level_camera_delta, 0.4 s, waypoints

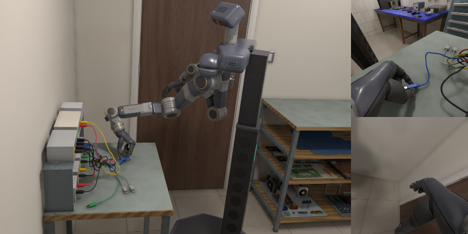R 33 700 2129, 0 100 0, -95 0 30, 96, tips 15 -12 123, 21 106 124, 4 106 125, -13 107 122, -28 104 102. L -188 814 1520, -12 86 -50, -97 0 23, 0, tips 15 -38 124, 17 -57 125, 7 -45 63, -10 -42 56, -22 -42 51. Base. Camera 834, 3 36 93, 100 -8 0

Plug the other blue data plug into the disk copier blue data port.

R500500500 L497501515502499499500t502485495i501515494m500501500r500500500l501501500 B500500500
